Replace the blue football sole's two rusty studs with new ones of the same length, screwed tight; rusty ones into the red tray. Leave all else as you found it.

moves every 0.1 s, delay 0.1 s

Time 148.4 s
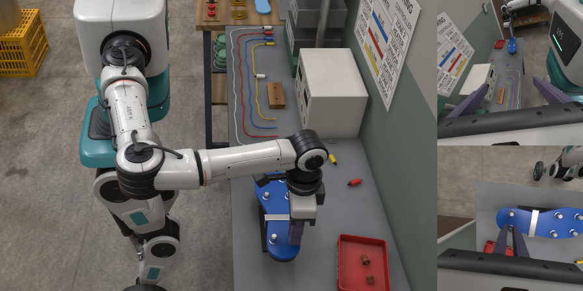C543 R543717403502600499504501600014e468650391 L507651574524566429403512478128e463666659

hold
R502504501
R503504501
R503504500
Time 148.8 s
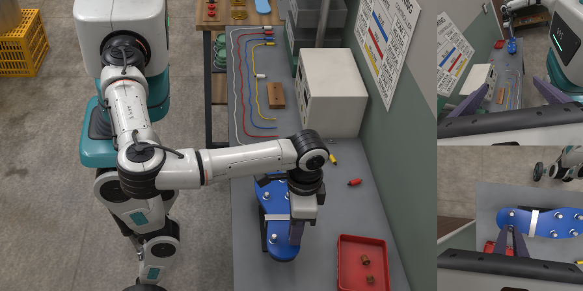C543 R543717403501600499504501600014e468650392 L507650574524566428403512478128e463666659

R504503499
hold
R503503498
R503503497
R503503496
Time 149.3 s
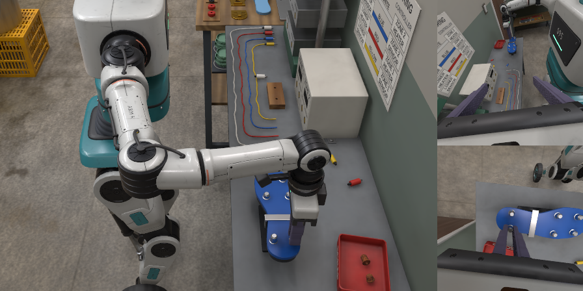C543 R543717403500600500504500600014e469650392 L507650574524566428403512478128e463666659

hold
R501503495
hold
R500504494
R499504494
R498504495
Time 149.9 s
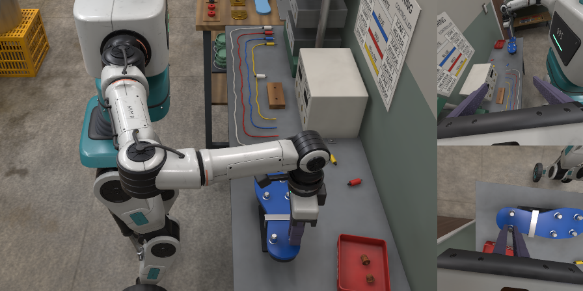C543 R543717403501600500503500600014e468650392 L507651574524566428403512478128e463666659

R497504495
R496504494
R495504495
R494504497499501501500
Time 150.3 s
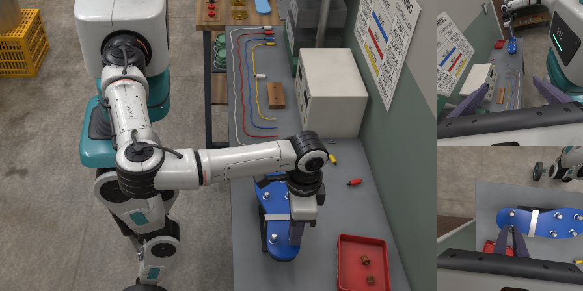C543 R543717403502600500503500600014e467650391 L508651574524566428403511478128e463666659

R500501499500500500500
hold
hold
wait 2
R499501499501523501500
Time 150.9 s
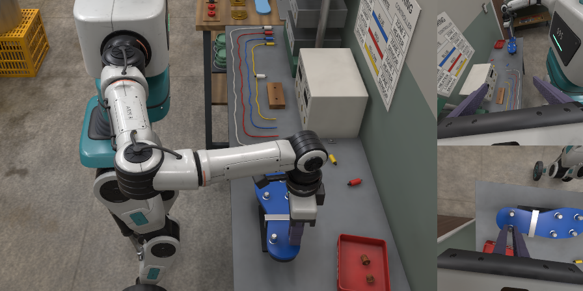C543 R543717403502600500503500600014e467650391 L507651574524566428403512478128e463666659

R499501499501546501500
R499501499501555501500
R500501499502555500500
R500501500502555500500
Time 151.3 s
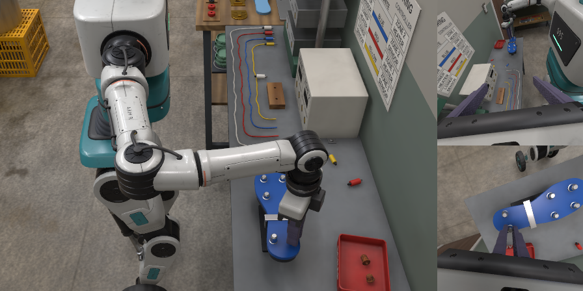C543 R543717403502600500555499584014e467650391 L507651574524566429403512478128e463666659

R500501500502555500500
R500501500502555500500
R500501500502555500500
R501501500501555500500
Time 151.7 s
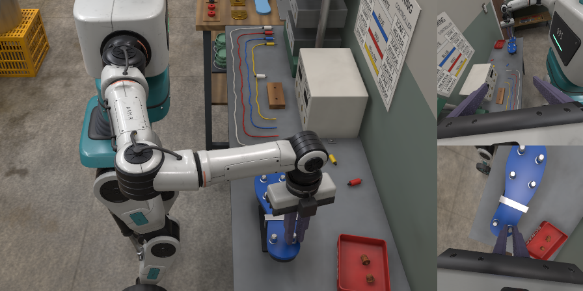C543 R543717403501600500599499516014e467651391 L507650574524566429403512478128e463666659

R501501500501555500500
R502501500501555500500
R502501500501555499500
R502501500501555499500
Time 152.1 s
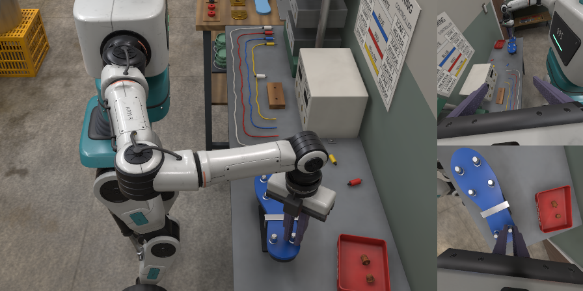C543 R542717403501600500579500438014e468651391 L507650574524566429403512478128e463666659

R502501500501555499500
R503501500501555499500
R503501499501555499500
R503501499501556499500e500497500
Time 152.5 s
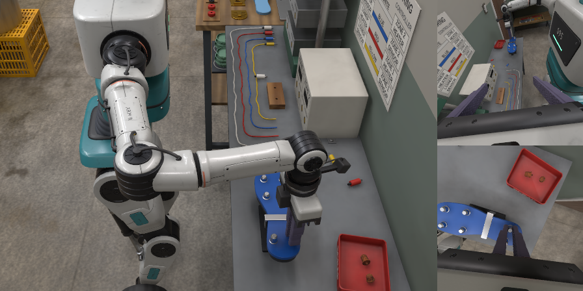C543 R542717403501600500507500400014e467651391 L507650574524566429403512478128e463666659

R503501499501556499500
R503501498501555499500
R503500498501555500500
R502500498501555500500
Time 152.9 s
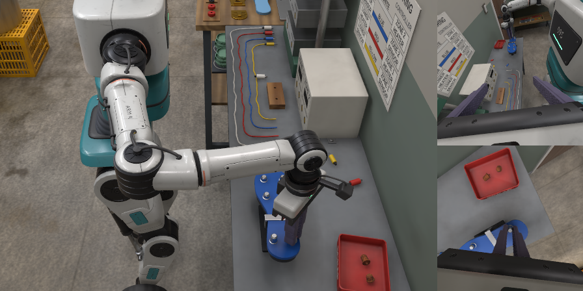C543 R542717403501600500431501427014e467650391 L507651574524566428403512478128e463665659

R502501498501555499500
R502501497500556499500
R502500497500556500500
R501501497501555500500
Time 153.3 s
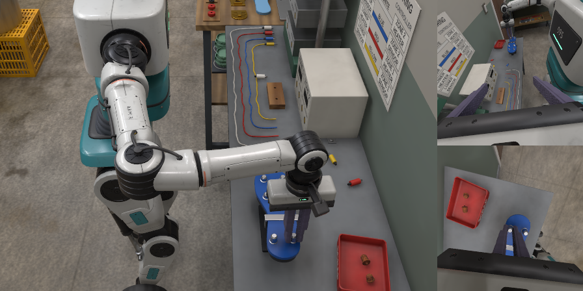C543 R543717403501600501400501502014e468651391 L507651574524566428403512478128e463665659

R501501497501555499500
R501501497500555500500
R500500498500552500500
R500499498500533500500
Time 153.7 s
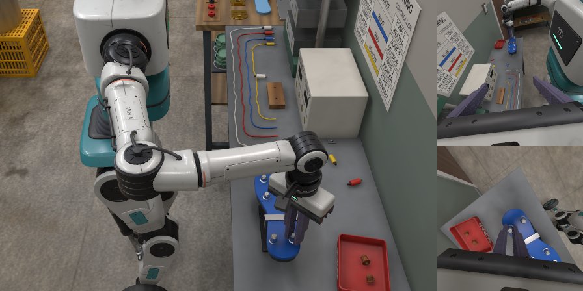C543 R543718403502600501434501575014e467651391 L507651574524566428403512478128e463665659

R500498498
hold
R500498498500500500500
hold
hold
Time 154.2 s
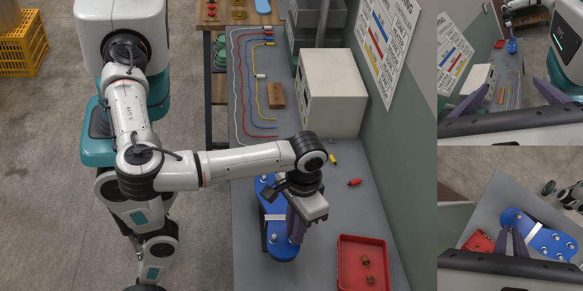C543 R543718403502600501458500591014e467651391 L508651574524566429403511478128e463665659

R498499498
R496500498500500500511
hold
hold
hold
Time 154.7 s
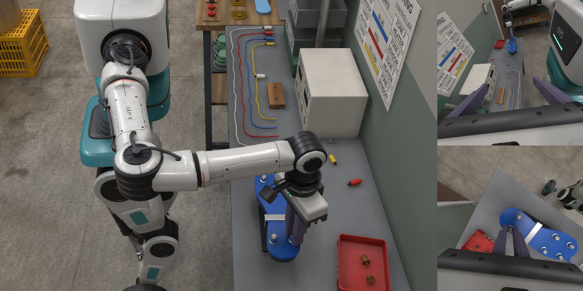C543 R542718403502600501459500591025e466651391 L508651574524566429403511478128e463665659

hold
hold
hold
hold
R501500500
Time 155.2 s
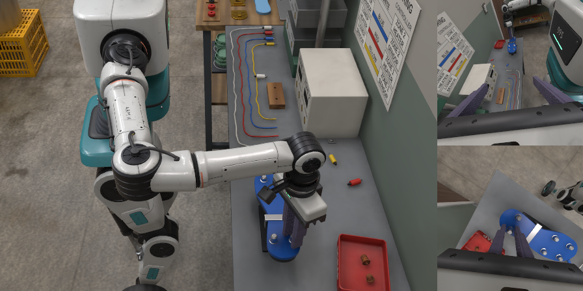C543 R542718403502600501459500591025e466651391 L507651574524566429403512478128e463665659

hold
hold
hold
R500500501499476500500
R500500501499453500500
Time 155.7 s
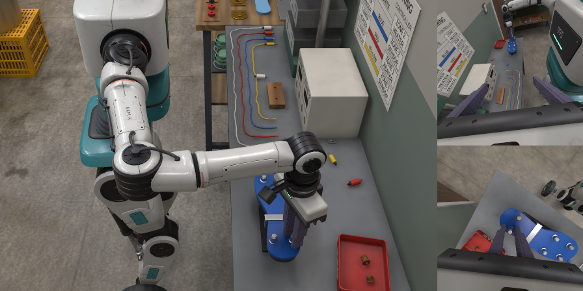C543 R542718403502600501458500591025e466651391 L507651574524566429403512478128e463665659

R500500500499445500500
R500500500499445500500
R500500500499445500500
R500500500499445500500
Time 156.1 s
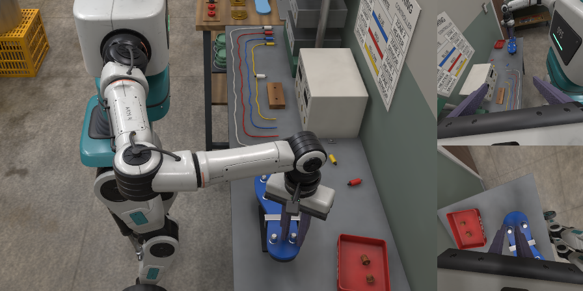C543 R542717403502600500407501537025e467651391 L507651574524566429403512478128e463665659

R500500500499444499500
R500500500499444499500
R500500500499445500500
R500500500499445500500
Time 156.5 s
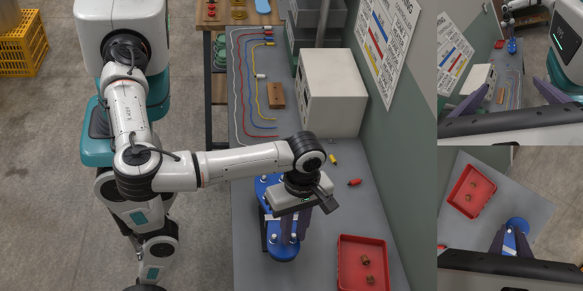C543 R542717403502600500410502456025e466651391 L507651574524566429403512478128e463665659

R501500500499444500500
R500500500499444500500
R500500500500445500500
R500500500500445500500
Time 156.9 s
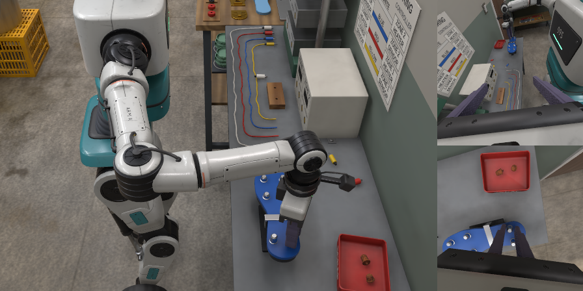C543 R542718403501600500473500404025e467651391 L507651574524566429403512478128e463665659

R500500500499445499500
R500500500499444499500
R500500500499444500500
R500500500499445500500
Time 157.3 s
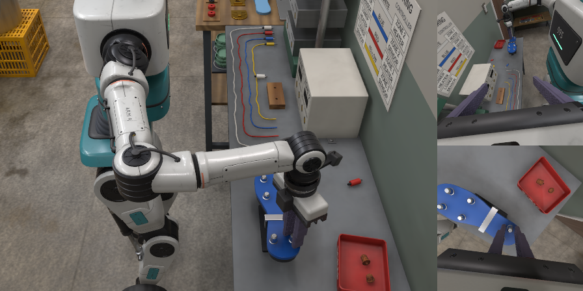C543 R542717403502600500553499415025e467651391 L507651574524566429403512478128e463665659

R500500500499445500500
R500500500499445500500
R500500500499444500500
R500500500499444500500e500497499
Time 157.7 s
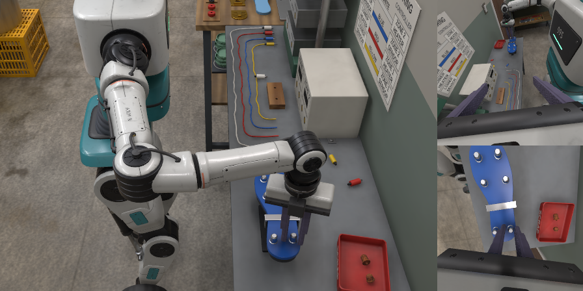C543 R542717403502600500598498482025e467652391 L507651574524566429403512478128e463665659

R500500500499445500500
R500500500500445500500
R500501500499445500500
R500500500499444499500
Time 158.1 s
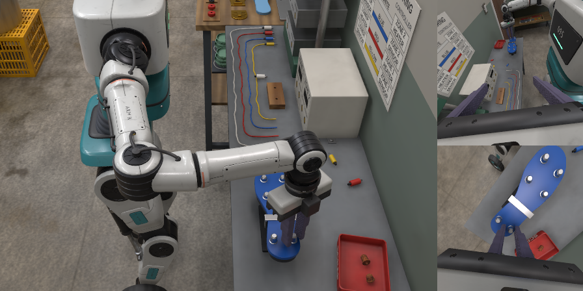C543 R542718403502600501579498561025e467651391 L507651574524566428403512478128e462665659

R500500500499444500500
R500500500499449500500
R500500500499468500500
R500500500500488500500
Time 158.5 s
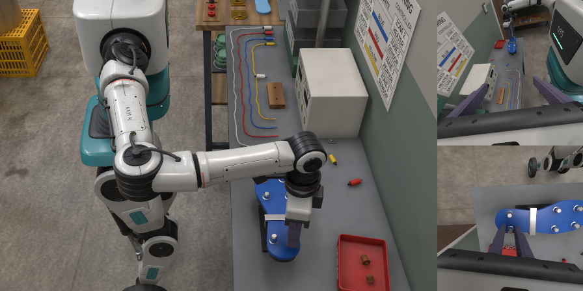C543 R542718403502600501509499600025e467651391 L507651574524566429403512478128e462665659

hold
R500500500500501500475
hold
hold
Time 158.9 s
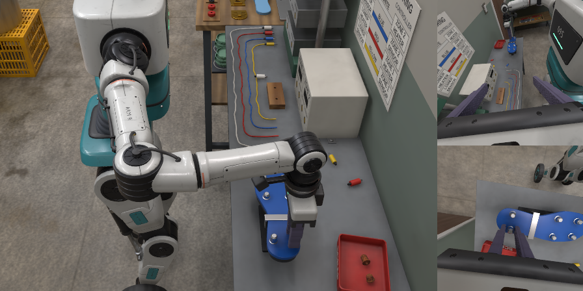C543 R542718403502600501499499600025e467651391 L508651574524566429403512478128e462665659

hold
hold
hold
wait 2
R500500499500523500500
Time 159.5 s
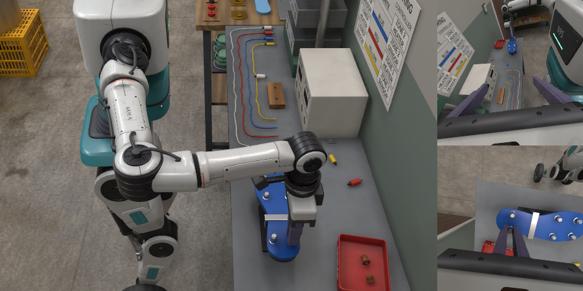C543 R542718403502600501499499600014e467651391 L508651574524566429403512478128e462665659

R500500499500546500500
R500500499501555500500
R500500499501556500500
R500500498501556500500
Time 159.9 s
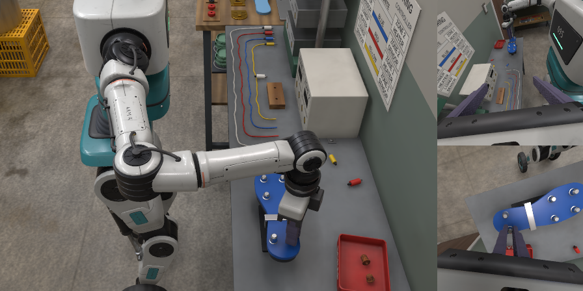C543 R542718403502600500551499586014e467651391 L508651574524566429403511478128e462665659

R500500498501556500500
R500500498502556500500
R499500498501557500500
R499500498501557500500
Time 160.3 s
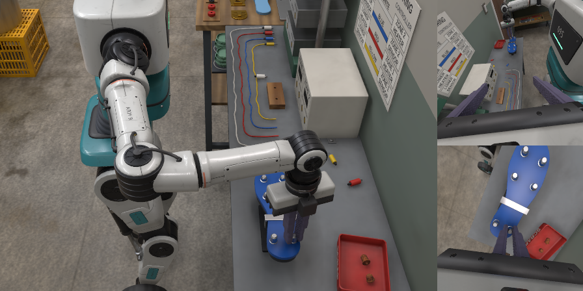C543 R542718403501600501598498520014e467652391 L508651574524566429403511478128e462665659

R499500498501556500500
R498500498501556500500
R498500498501556501500
R498500498501556501500
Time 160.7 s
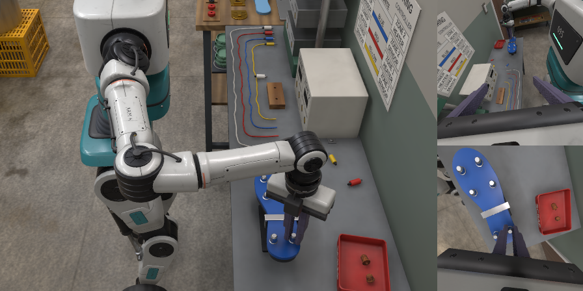C543 R543718403502600501580499441014e467652391 L508651574524566429403511478128e462665659

R498500498500557501500
R497500498501557501500
R497500499501556501500
R497500499501556501500
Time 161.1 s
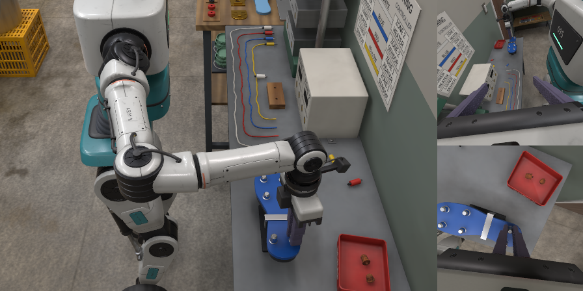C543 R543718403503600501509500400014e467652391 L508651574524566429403511478128e462665659

R497500499501556501500
R497500500502556501500
R497500500502556501500
R498500500502556501500
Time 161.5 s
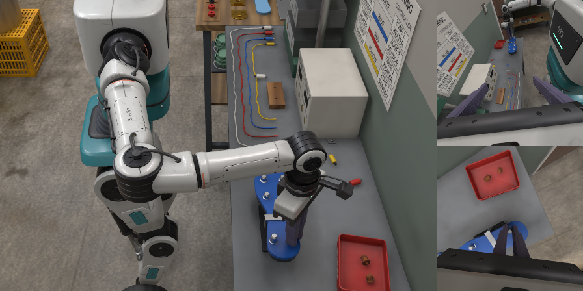C543 R543718403503600500432502426014e467652391 L508651574524566429403511478128e462665659

R498500500502556501500
R498500500502556501500e499497499
R498500500502556500500
R499500500501556500500
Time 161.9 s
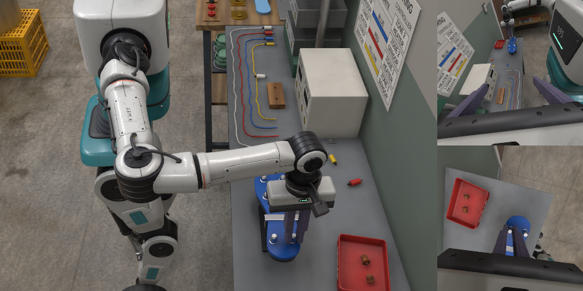C543 R543718403502600500400502501014e467652391 L508651574524566428403511478128e462665659

R499500500501556500500
R499500500501556500500
R499500500501552500511
R500500500501532500500
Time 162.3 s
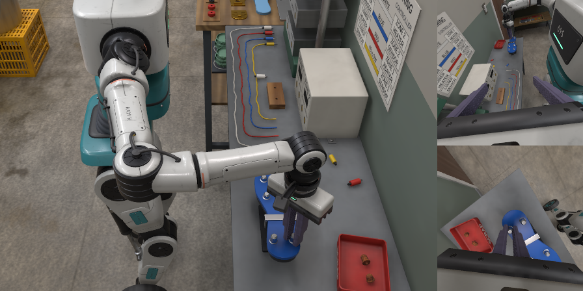C543 R542718403502600500434501575014e467652391 L508651574524566429403512478128e462665659

R500500500501512500500
hold
hold
hold
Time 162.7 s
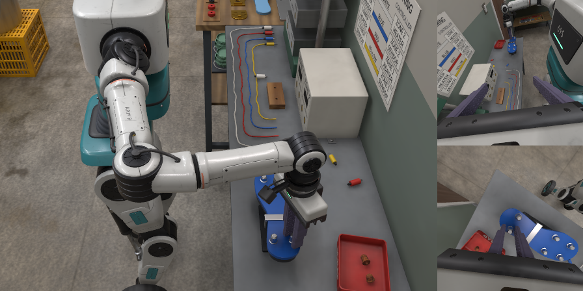C543 R542718403502600500459500591025e467652391 L507651574524566429403512478128e462665659

hold
hold
R500500500500476500500
R500500500499453500500
R500500500499445500500
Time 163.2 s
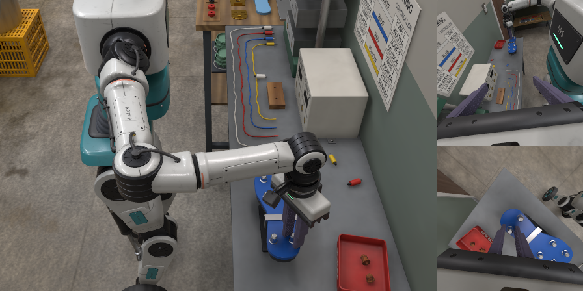C543 R542718403502600501438500579025e467652391 L508651574524566429403512478128e462665659

R500500500499445500500
R500500500499445499500
R500500500499444499500
R500500500499444500500
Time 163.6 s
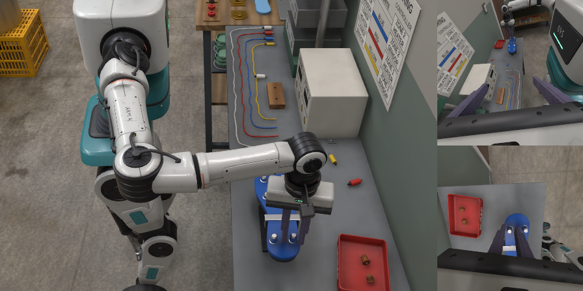C543 R542718403502600501400502507025e467652391 L508651574524566429403512478128e462665659

R500500500499445500500
R500500500499445499500
R500500500499444499500
R500500500499444500500
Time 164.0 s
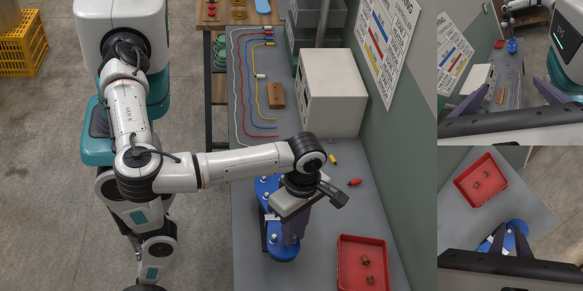C543 R542718403502600501428502431025e467652391 L508651574524566429403512478128e462665659

R500500500499445500500
R500500500499445500500
R500500500499444499500
R500500500500444499500
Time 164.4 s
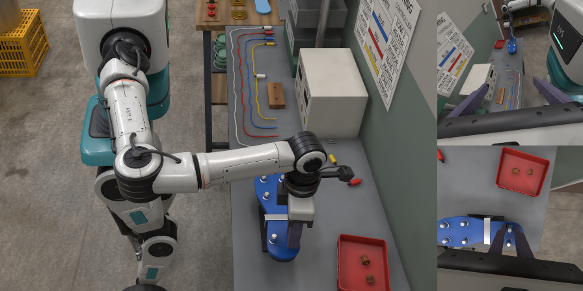C543 R542718403501600500503500400025e467652391 L507651574524566429403512478128e462665659

R500500500499445500500e501497499
R500500500499445500500
R501500500499445500500
R500500500499445500500
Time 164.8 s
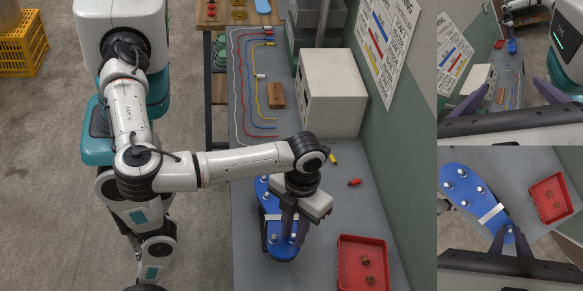C543 R542718403502600501576499436025e467651391 L508651574524566429403512478128e462665659

R500500500499444500500
R499500500499444500500
R500500500499445500500
R500500500499445500500
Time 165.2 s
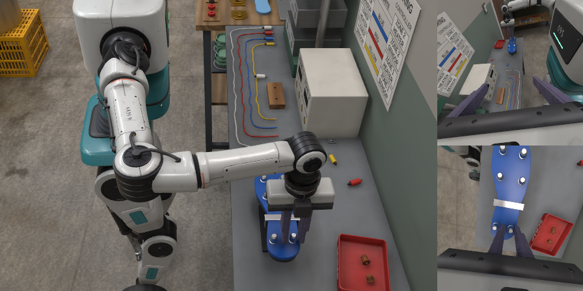C543 R542718403502600500599498514025e467652391 L507651574524566429403512478128e462665659

R500500500499444500500
R500500500499444500500
R500500500499445500500
R500500500500445500500
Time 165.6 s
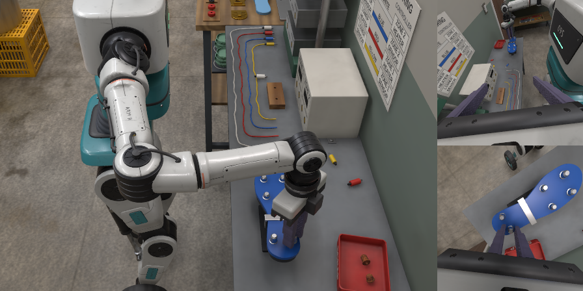C543 R542718403502600500556499583025e467652391 L507651574524566429403512478128e462665659

R500500500500448500500
R500500500499467500500
hold
hold
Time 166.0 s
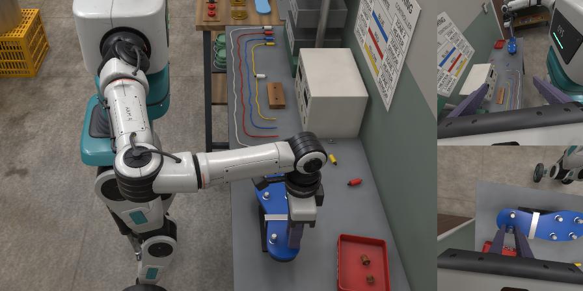C543 R542718403501600500499500600025e467652391 L508651574524566429403512478128e462665659

R500500500500500500475
hold
hold
hold
hold
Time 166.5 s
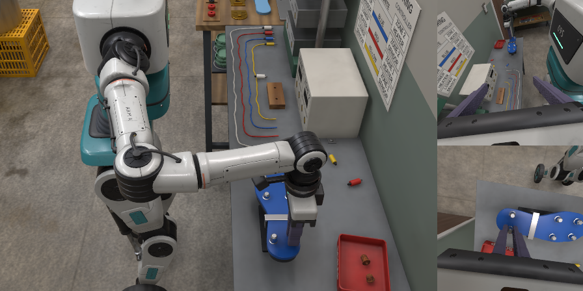C543 R542718403501600500499500600014e467652391 L507651574524566429403512478128e462665659

hold
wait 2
R500500499501524500500
R500500499501547500500
R500500499501555500500
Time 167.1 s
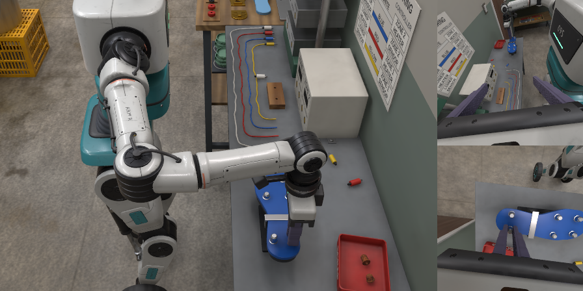C543 R542718403501600501513499599014e467652391 L507651574524566429403512478128e462665659

R500500499501556500500
R500500498501556500500
R500500498501556500500
R500500498501556500500
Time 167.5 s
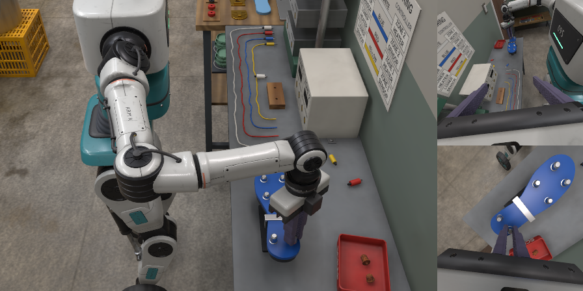C543 R542718403501600500581499558014e467652391 L508651574524566429403511478128e462665659

R499500498501556500500
R499500498501557500500
R499500498501557500500
R498500498501556500500
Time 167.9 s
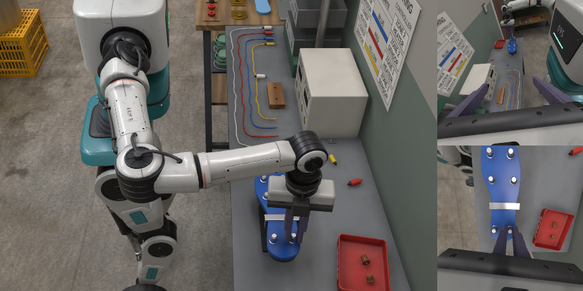C543 R543718403501600501598499478014e467652391 L508651574524566429403511478128e462665659

R498500498501556500500
R498500498501556501500
R498500498501556501500
R497500498500556501500
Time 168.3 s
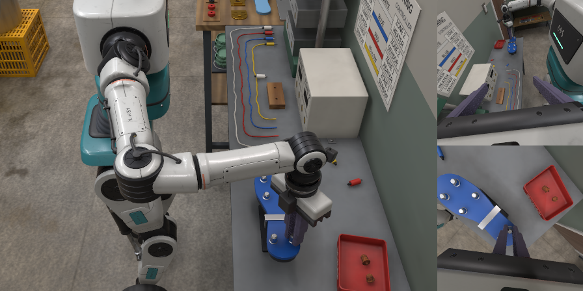C543 R543718403502600501549500413014e467652391 L508651574524566429403511478128e462665659

R497500499501556501500
R497500499501556501500
R497500499501556501500
R497500500502556501500
